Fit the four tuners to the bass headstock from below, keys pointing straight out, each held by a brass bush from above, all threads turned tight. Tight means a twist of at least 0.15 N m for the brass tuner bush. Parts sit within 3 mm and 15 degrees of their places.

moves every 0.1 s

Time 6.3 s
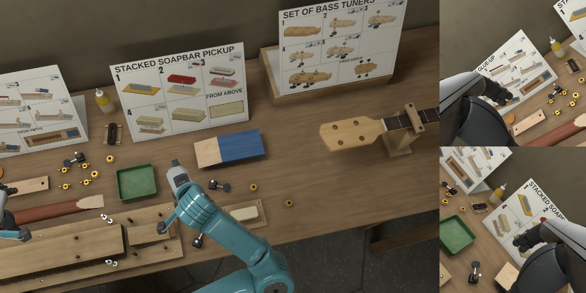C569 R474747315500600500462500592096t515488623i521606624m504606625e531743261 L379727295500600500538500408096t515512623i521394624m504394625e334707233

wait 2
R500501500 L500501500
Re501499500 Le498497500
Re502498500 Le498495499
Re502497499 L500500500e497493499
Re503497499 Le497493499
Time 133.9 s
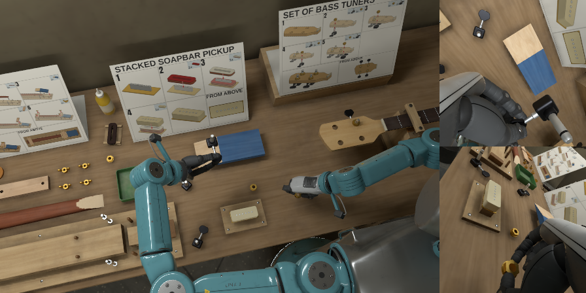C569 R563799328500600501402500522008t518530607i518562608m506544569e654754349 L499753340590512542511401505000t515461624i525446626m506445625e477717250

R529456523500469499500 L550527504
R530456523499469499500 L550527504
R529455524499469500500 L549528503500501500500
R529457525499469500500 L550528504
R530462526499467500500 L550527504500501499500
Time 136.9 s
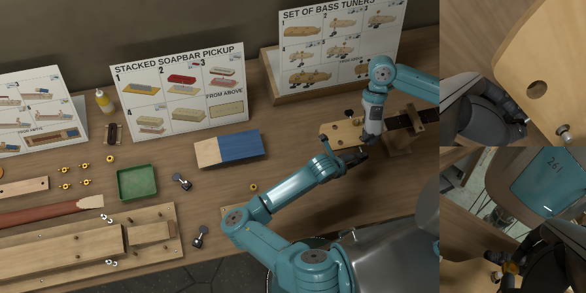C569 R611771366500600500494500400008t518530607i518562608m506544569e670726360 L613788355592509538508400505000t515461624i525446626m506445625e515773295

hold
L500499500
hold
hold
hold
hold
L499500500
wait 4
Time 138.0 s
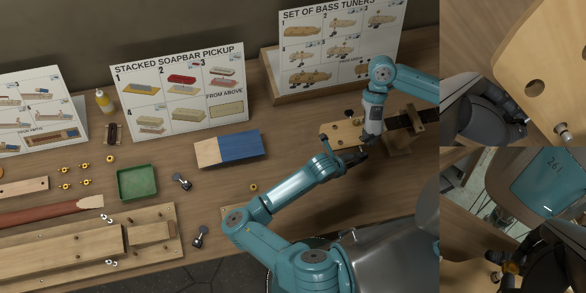C569 R611771366500600500494500400008t518530607i518562608m506544569e670726360 L612787355592509538507400504000t515461624i525446626m506445625e516773294

Le505504497
L500498500500500501500
L501497500e506506498
L501495500e507506497
L500495500e507505497
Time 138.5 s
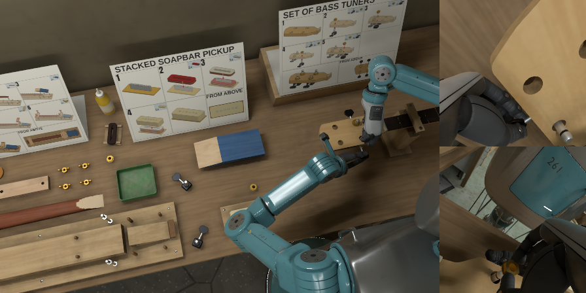C569 R611771366500600500494500400008t518530607i518562608m506544569e670727360 L613786355592509538508400505000t515461624i525446626m506445625e518775293

L500495500e505504497
L500497500e505505497
Le504503498
hold
hold
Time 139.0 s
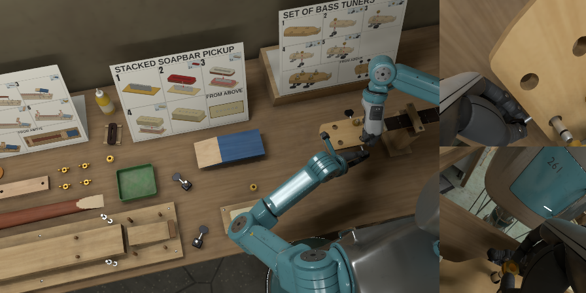C569 R611771366500600500494500400008t518530607i518562608m506544569e670726360 L612785355592510538508400505000t515461624i525446626m506445625e520777292

hold
R500500500500500498500
R499501500499500496500
R498502500499500493500e487494501
R499503500499500491500e485490501
R499505500499500493500 L500499500
